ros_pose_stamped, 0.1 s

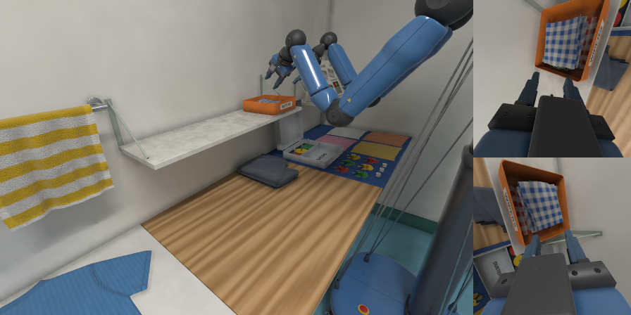R 638 -84 1300, 67 29 -69, 72 0 70, 50. L 639 93 1300, 66 -29 -69, -72 0 -69, 51. Base. Camera 31 1002 1408, 63 -66 -41, -74 -67 -6
right_pose: {position: {x: 0.6384, y: -0.0838, z: 1.3000}, orientation: {x: 0.611, y: 0.685, z: 0.359, w: 0.167}}
right_gripper: {position: 0.0503}
left_pose: {position: {x: 0.6391, y: 0.0927, z: 1.2998}, orientation: {x: -0.610, y: 0.687, z: -0.358, w: 0.164}}
left_gripper: {position: 0.0506}
base: {forward: 0.0000, left: 0.0000, turn_left: 0.000}

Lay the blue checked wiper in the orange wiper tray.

right_pose: {position: {x: 0.6341, y: -0.0856, z: 1.3006}, orientation: {x: 0.611, y: 0.685, z: 0.360, w: 0.168}}
left_pose: {position: {x: 0.6343, y: 0.0940, z: 1.2999}, orientation: {x: -0.610, y: 0.687, z: -0.359, w: 0.166}}
base: {forward: -0.0001, left: 0.0001, turn_left: 0.000}
